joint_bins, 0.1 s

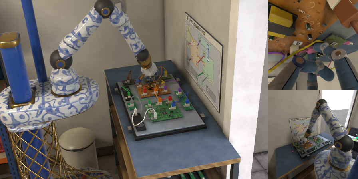R joints 6 39 8 115 76 21 -165, 554 110 52, 32 43 -84, -13 90 41, 18, tips 0 28 102, 11 3 148, -11 3 149. Torso joints 590. Base. Camera 107 -1742 1053, 15 86 -49, 98 -21 -6

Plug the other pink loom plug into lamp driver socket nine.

128 128 128 128 128 128 128 49 128 128 127 136 131 130 120 131 130 128 128 128 128
